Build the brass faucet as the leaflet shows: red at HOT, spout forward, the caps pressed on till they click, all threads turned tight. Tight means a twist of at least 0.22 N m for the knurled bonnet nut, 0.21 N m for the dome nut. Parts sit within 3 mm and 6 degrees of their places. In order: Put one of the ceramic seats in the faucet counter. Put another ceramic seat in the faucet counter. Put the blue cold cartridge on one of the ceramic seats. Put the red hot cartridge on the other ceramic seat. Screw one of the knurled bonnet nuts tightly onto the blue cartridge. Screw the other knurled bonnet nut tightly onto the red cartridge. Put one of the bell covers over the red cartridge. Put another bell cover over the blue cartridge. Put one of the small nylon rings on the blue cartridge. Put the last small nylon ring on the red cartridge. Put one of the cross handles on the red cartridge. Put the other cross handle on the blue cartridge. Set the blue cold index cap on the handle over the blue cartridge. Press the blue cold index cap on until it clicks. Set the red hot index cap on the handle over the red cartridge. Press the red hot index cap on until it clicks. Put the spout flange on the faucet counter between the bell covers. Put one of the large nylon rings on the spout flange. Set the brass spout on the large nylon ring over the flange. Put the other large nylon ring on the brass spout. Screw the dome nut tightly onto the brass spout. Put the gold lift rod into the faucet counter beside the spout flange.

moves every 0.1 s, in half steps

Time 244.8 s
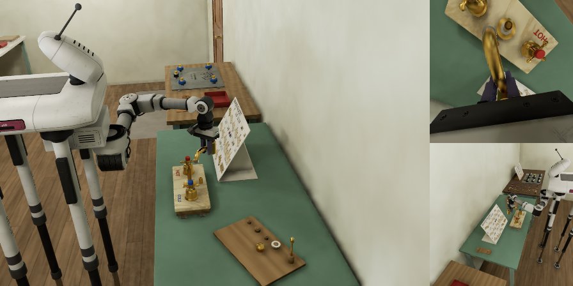C527 R482708627501600500417501556019e397659658

R455488478498536501500
R451496476500536500500
R451500476500536500500
R451502476498538501500
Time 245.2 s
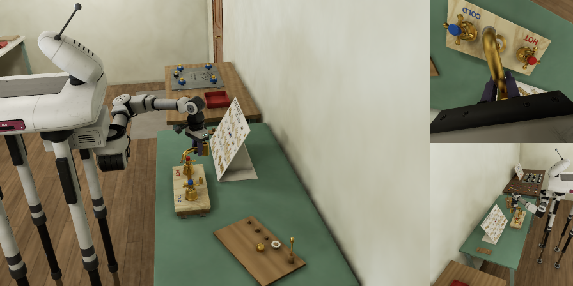C527 R471706622501600500437501578019e389661658

R452502477498538501500
R452502477500536500500e462498495
R451500476500536500500e457482491
R451500476498536501500e460490492
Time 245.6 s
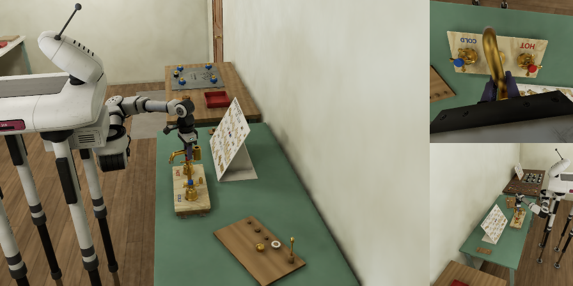C527 R461707617501600500461501592019e380661657

R458504478498534501500e469506495
R466510483500528500500
R478514489500520500500
R489514495498512501500
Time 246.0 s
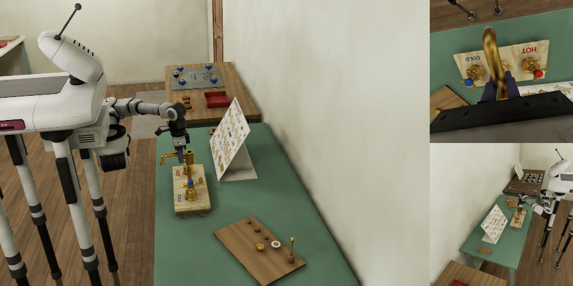C527 R453709613502600499482501598019e374663656

R496510498
hold
R500498500
hold
hold
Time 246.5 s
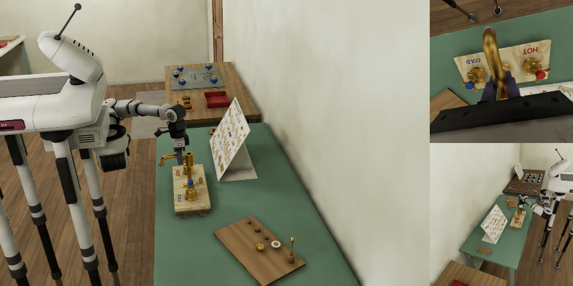C527 R453711613501600499484501599019e374664656

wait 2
R496500498501502502500
R493504497
R493514497500502500500
R497524500
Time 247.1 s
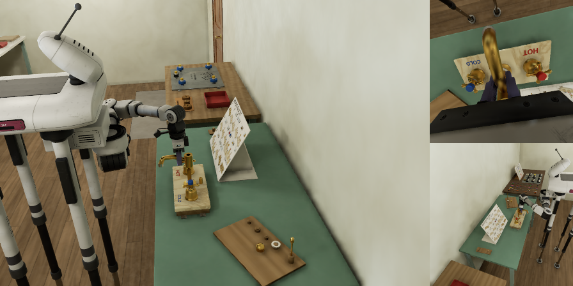C527 R452711612500600499485501599019e374665656

R500524500
R500518500
R500518500
R500524500
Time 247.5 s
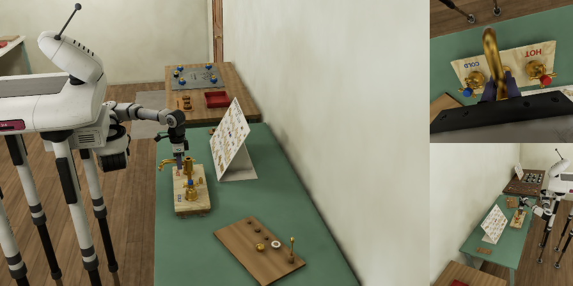C527 R452717612501600499485501599019e373667657

R500538500
R500546500
R500546500
R500542500
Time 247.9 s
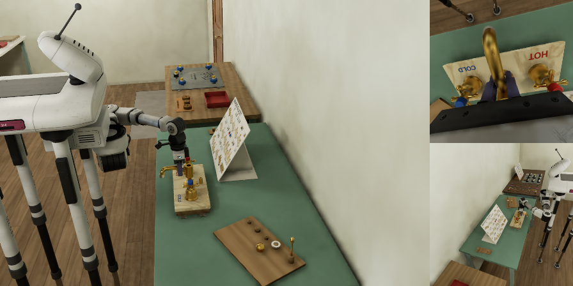C527 R452726612501600499485501599019e373672657

R500530500
R500516500
R500506500
hold
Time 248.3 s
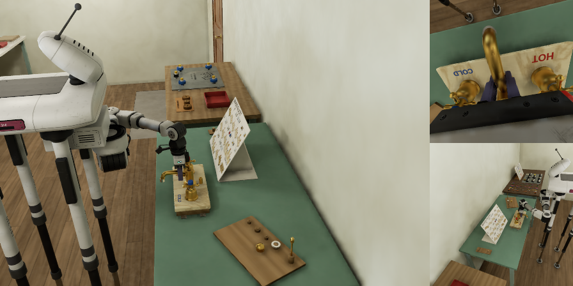C527 R452731612501600499485501599019e373674657

hold
hold
R500500500502500499512
hold
hold
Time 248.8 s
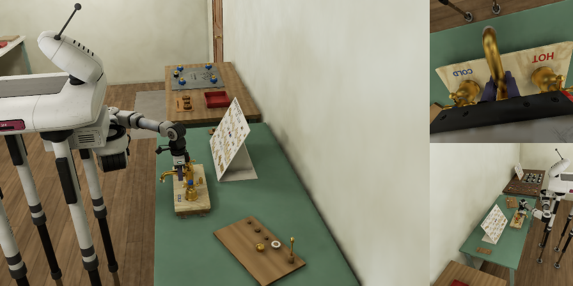C527 R452731612501600500485501599022e373674657

hold
hold
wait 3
R500468500
R502436499498500501518
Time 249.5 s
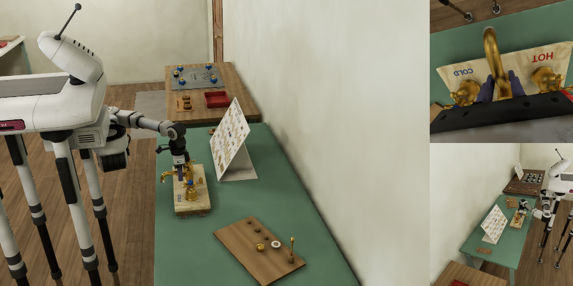C527 R452729612501600500485501599031e373673657

R505412494
R517406483500502500500
R543428460
R567464436500502500500e616464509
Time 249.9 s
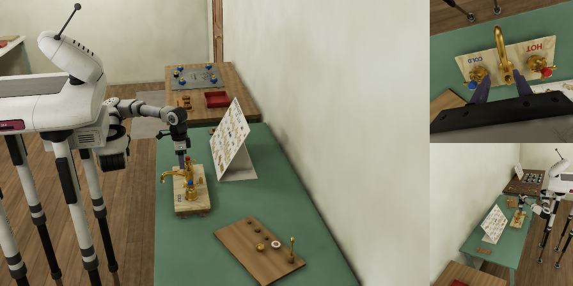C527 R456711608501600500486501599049e381662657

R579496425
R582512423500502500500
R582518423500504500500
R582520423
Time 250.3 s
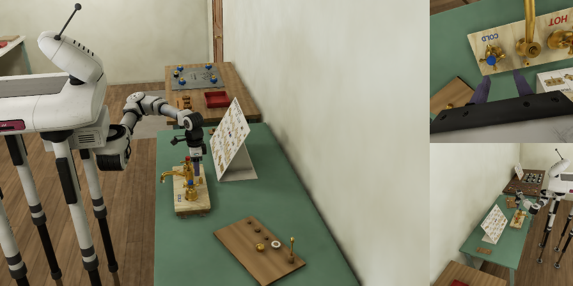C527 R474712592500600500488500599049e410657656

R584522424499502498500
R584522424499502498500
R581522424
R581522424499502498500e604514446
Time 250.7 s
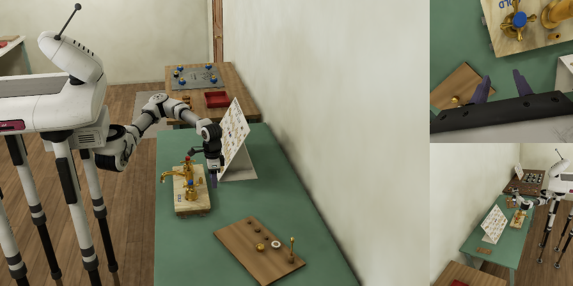C527 R489716577500600499489501599049e436657647

R584522424500504497500
R584522424
R582520423499502498500
R581520424499502498500
